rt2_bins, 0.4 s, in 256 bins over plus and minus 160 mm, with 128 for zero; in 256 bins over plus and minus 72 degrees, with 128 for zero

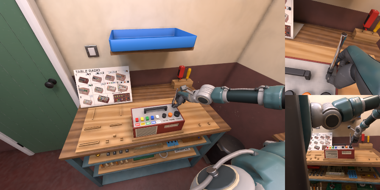R 437 -464 155, 23 36 -91, 83 -55 -1, 8, tips 15 30 124, 15 64 125, 6 43 74, -10 40 66, -21 39 60. Base. Head -31 40. Camera 125 -49 635, 66 -39 -64, -51 -86 0

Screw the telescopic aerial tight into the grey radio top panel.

0 127 129 127 128 128 109 252 128 132 128 128 127 128 128 128 128 128 128 128 128 128 128 128 128 128 128 128
